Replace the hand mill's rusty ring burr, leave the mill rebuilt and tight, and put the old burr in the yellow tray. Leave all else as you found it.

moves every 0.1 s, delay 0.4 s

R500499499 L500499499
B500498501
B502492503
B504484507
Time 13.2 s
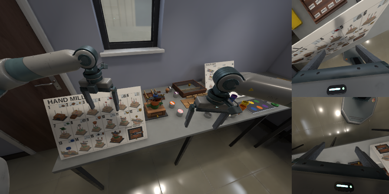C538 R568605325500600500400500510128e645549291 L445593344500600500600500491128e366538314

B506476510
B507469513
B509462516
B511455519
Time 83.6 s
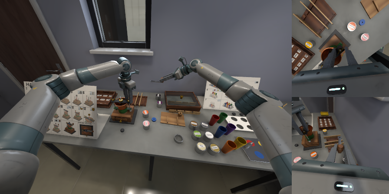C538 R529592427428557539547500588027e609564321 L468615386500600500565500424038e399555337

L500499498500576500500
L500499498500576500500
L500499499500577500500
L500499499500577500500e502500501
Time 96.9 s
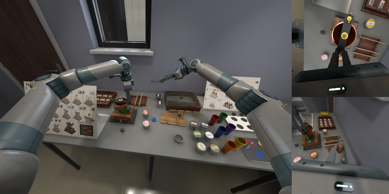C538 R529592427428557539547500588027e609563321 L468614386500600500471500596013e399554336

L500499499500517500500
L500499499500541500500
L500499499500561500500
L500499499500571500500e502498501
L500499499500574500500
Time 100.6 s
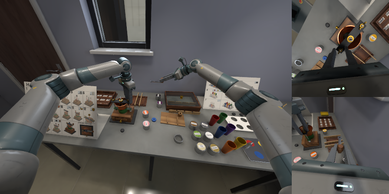C538 R529593427428557539547500588027e609564321 L468615386500600500434500575038e399554337

hold
L500499498500497500500
L500499498500479500500
L500499498500457500500
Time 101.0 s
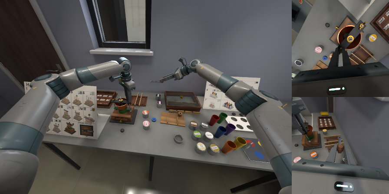C538 R529593427428557539547500588027e609564321 L468615386500600500434500575013e399554337

L500499498500439500500e503501502
L500499498500430500500
L500499498500427500500
L500499498500426500500e502501501
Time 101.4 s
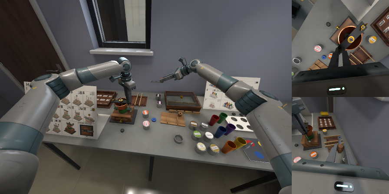C538 R529593427428557539547500588027e609564321 L468615386500600500426500567013e399554336

L500499498500425500500
L500499498501425500500
L500499498501425500500e502501502
L501499498500425500500
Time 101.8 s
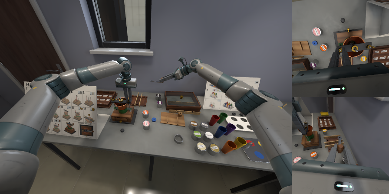C538 R529593427428557539547500588027e609564321 L468615386500600500400500498013e399554336

L501499498500425500500
L501499498500426500500e504501502
L501499498500426500500
L501499498500426500500
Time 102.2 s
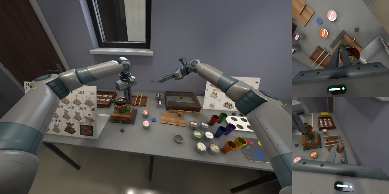C538 R529593427428557539547500588027e609564321 L468615386500600500434500424013e399554336

L501499498500426500500e503500502
L501499498500426500500
L500499499500426500500
L500499499500426500500
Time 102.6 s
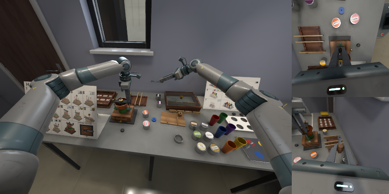C538 R529593427428557539547500588027e609564321 L468615386500600500512500401013e399554336

L500499499500426500500e503500502
L500498499500426500500
L500498499500428500500
L500497499500447500500
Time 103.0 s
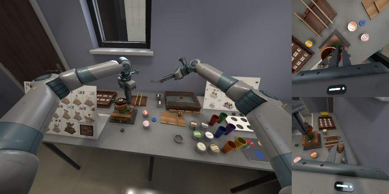C538 R529593427428557539547500588027e609564321 L468615386500600500581500442013e399554337

L500495499500469500500
hold
hold
hold
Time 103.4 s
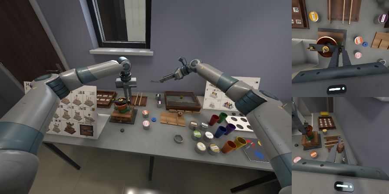C538 R529593427428557539547500588027e609564321 L468614386500600500598500519013e399554337

hold
hold
L500489498
L500477498
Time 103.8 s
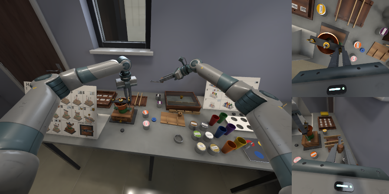C538 R529593427428557539547500588027e609564321 L468614386500600499593500536013e399554337

L500459499
L503448497e507472501
L517449487500502500500
L534458476500503500500
L550473466500504500500
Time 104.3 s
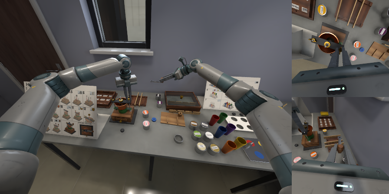C538 R529593427428557539547500588027e609564321 L468610386500600500593500536013e399553337

L558484460500505500500
L561492458500505500500
L562496457500505500500e543495511
L562501457500505500500e545497510
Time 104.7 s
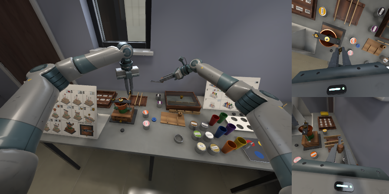C538 R530592427428557539547500588027e609563321 L475594382500600500594500534013e403544337

L562506457500505500500e547500509
L558518459500505499500e545508508
L553531463499505499500
L545546468499506499500
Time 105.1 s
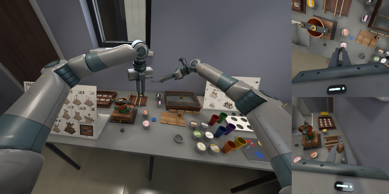C538 R529593427428557539547500588027e609564321 L494592369500600500596500529013e414542341

L537556474500506499500
L528564479500505499500
L521568484500505499500
L514571488500505500500
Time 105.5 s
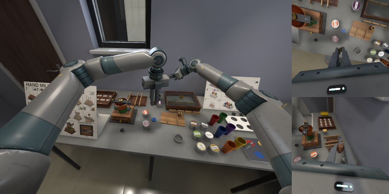C538 R529593427428557539547500588027e609564321 L513598357499600500597501523013e429543344

L510573491500505500500
L506574493500505500500e507544496
L504573495501505499500e505541495
L501566497501504499500
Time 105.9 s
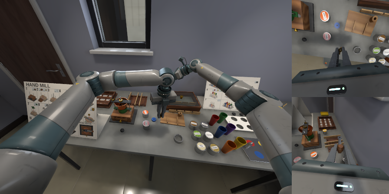C538 R529593427428557539547500588027e609564321 L522619350500600499598500517013e437555345

L500556498
L499541499
L499528499
L499515499
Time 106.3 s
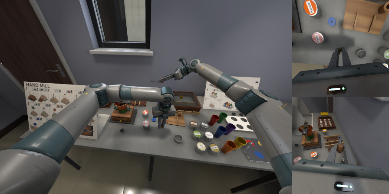C538 R529593427428557539547500588027e609564321 L525644349499600499599501512013e441569344

L499507499500500500527
hold
hold
hold
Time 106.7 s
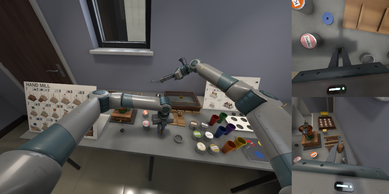C538 R529593427428557539547500588027e609564321 L525657348500600500599500511013e441578342

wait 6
L499490499
L499480499
L499468499
L499459499500501500500
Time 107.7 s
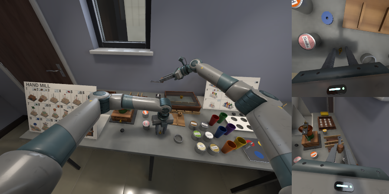C538 R529593427428557539547500588027e609564321 L525658349500600500599500511040e441579342

L498448499500507500500
L497438500500513500500e498460506
L494432502500519500500
L491429503500521500500
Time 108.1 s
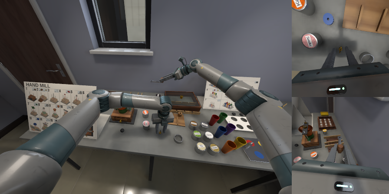C538 R529593427428557539547500588027e609564321 L525654349500600500599500511040e441577343

L486429505500522500500
L482431507500522500500
L474435510500522500500
L466440514499522501500
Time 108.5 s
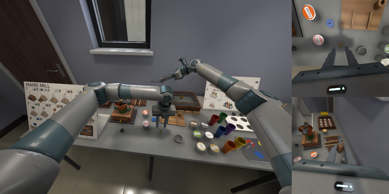C538 R529593427428557539547500588027e609564321 L524635349500600500600500499040e439565344

L457449518499522501500
L449459523500522500500
L442472526500522500500e453489492
L437484528500522500500e451494490
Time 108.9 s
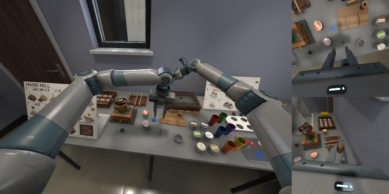C538 R529592427428557539547500588027e609564321 L519613351500600501597500475040e434552345

L435492529500522501500
L434497529500522501500
L434498530500522501500
L434499529500522501500
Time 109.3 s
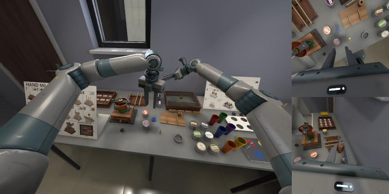C538 R529593427428557539547500588027e609564321 L504599359501600500587500451040e421545343

L434499529500522500500
L435500529500522500500
L435501530501522500500e466503484
L435502529501522501500
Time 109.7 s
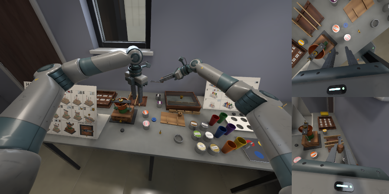C538 R529593427428557539547500588027e609564321 L484597368500600500573500431040e405545339

L437504528501521501500
L442507526500520501500
L455510520500516501500
L469512514501512500500
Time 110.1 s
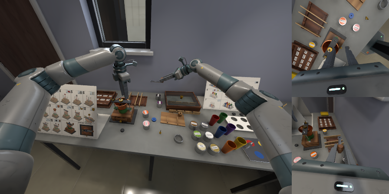C538 R529593427428557539547500588027e609564321 L463597378501600499554499416040e392547333

L482510507501508500500
L490507504
hold
hold
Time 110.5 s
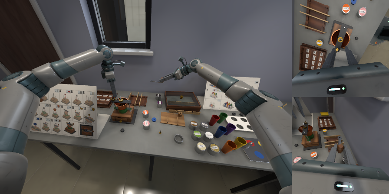C538 R530593427428557539547500588027e609564321 L444600387500600499533499406040e384549329

hold
hold
hold
hold
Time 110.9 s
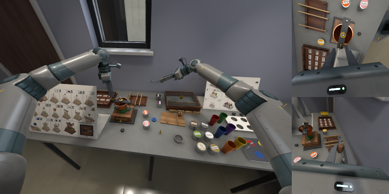C538 R529593427428557539547500588027e609564321 L439603389500600500527500404040e382550327

L502498498
hold
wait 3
L501510498
L501520498
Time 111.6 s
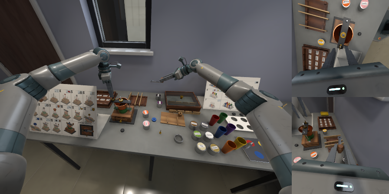C538 R529593427428557539547500588027e609564321 L439603389500600500527500404040e382550327

L500529498
L500530499
L500525499
L500518499e501506501
Re496499502 L500510498e501503502
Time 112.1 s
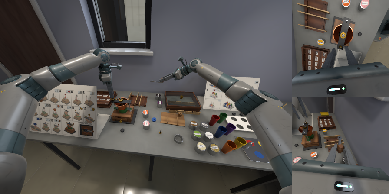C538 R529593427428557539547500588027e609564321 L439605389500600500527500404040e382552327

hold
hold
hold
hold
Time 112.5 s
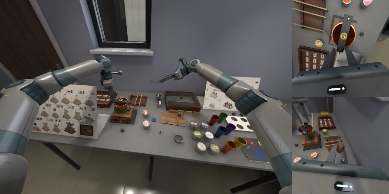C538 R529592427428557539547500588027e609563321 L439614389500600500527500404040e381556327

L501499499500500500460
hold
hold
hold
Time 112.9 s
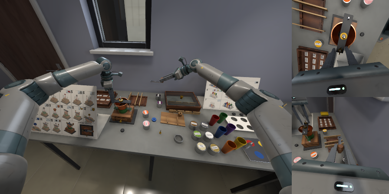C538 R529593427428557539547500588027e609563321 L439615389500600500527500404040e381556327

hold
hold
L501499498500476500500
L500499499500453500500
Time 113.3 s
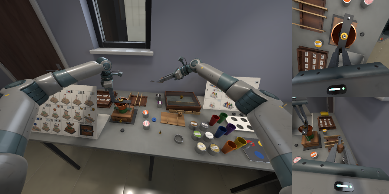C538 R529593427428557539547500588027e609563321 L439616389500600500527500404013e381556327

L500499499500434500500
L500499499500427500500e504500503
L500499499500425500500
L500499499500425500500
L500499498500425500500
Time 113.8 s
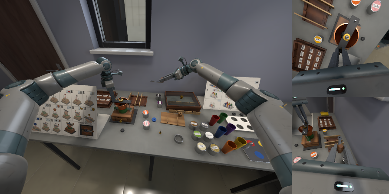C538 R529593427428557539547500588027e609563321 L439616389500600500553500415013e381556327

L500499498500425500500
L500499498500425500500e503501502
L500499498500424500500
L500499498500424500500
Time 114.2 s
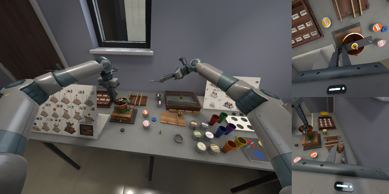C538 R530592427428557539547500588027e609563321 L439615390500600500598500482013e381556327

L500499498500425500500
L500499497500425500500e502502501
L501499497500425500500
L501499497500425500500
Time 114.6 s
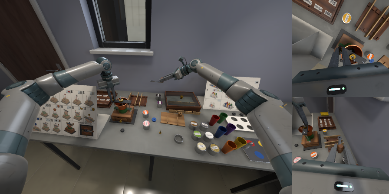C538 R529593427428557539547500588027e609563321 L439616389500600500579500561013e381557327

L501499497500429500500e503502502
L501499498500448500500
L501499498500470500500
hold
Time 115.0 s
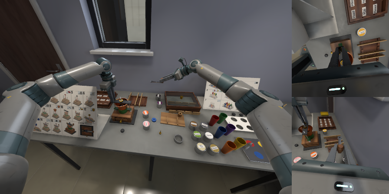C538 R529594427428557539547500588027e609564321 L438616389500600500507500600013e381559327

hold
hold
hold
hold
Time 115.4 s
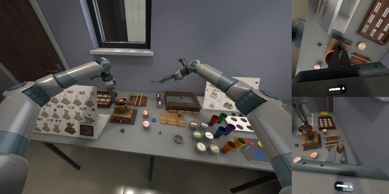C538 R529593427428557539547500588027e609563321 L438616389500600500454500589013e381559327

L501499498500501500525
hold
hold
hold
L500498499500512500500
